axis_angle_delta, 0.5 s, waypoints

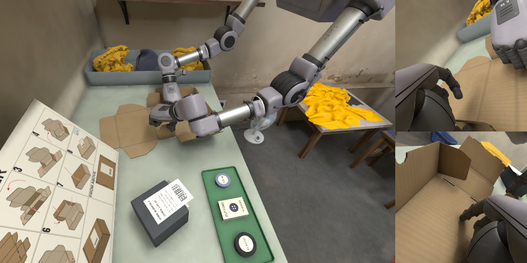R 501 -59 12, -1 1 -100, 0 100 1, 75, tips 15 -15 122, 26 106 124, 5 44 74, -11 40 66, -27 37 60. L 596 76 64, 15 -17 -97, -63 74 -23, 26, tips 19 -19 108, 24 -77 110, 5 -44 75, -11 -40 66, -27 -38 60. Base. Camera 669 618 566, -28 -66 -70, -94 33 7

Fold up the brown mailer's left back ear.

right position: -0.4 -0.2 -1.8; rotation: -0.87 -0.34 0.37 0.9; gripper: 6.0; thumb: -0.6 0.8 0.1; index: -0.2 -1.5 0.3; middle: 0.0 0.0 0.0; ring: 0.0 -0.1 0.0; little: 0.0 0.0 0.0
left position: 0.3 -5.9 -4.2; rotation: 0.75 0.66 0.00 5.3; gripper: 2.9; thumb: -0.4 0.2 0.0; index: 0.0 0.0 0.0; middle: 0.0 0.0 0.0; ring: 0.0 0.1 0.0; little: 0.0 0.0 0.0
base: 0.0 0.0 0.0
